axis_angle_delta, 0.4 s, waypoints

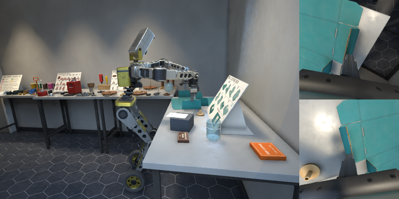R 479 -235 83, 1 30 -95, 4 95 30, 0. L 496 178 83, -1 -30 -95, 4 95 -30, 0. Base. Camera 221 -1571 418, -5 97 -23, 100 4 -6

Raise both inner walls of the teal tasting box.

right position: 0.1 3.9 -1.4; rotation: 1.00 -0.03 0.05 7.1
left position: -0.1 -3.9 -1.4; rotation: -1.00 0.06 -0.01 6.8; gripper: 0.0
base: 0.0 0.0 0.0
